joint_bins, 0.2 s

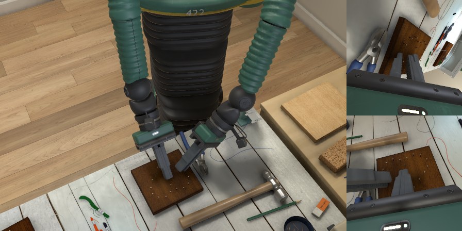R joints 2 63 4 101 153 28 5, 640 -121 785, 65 25 -72, 37 -93 1, 0. L joints 2 72 21 82 84 19 -43, 621 -76 790, 35 -64 -68, 43 -54 72, 13. Torso joints 648. Camera 1181 -147 1780, -60 5 -80, 8 100 0

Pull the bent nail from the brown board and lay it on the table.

128 128 128 128 128 128 128 0 127 129 127 126 127 129 130 30 128
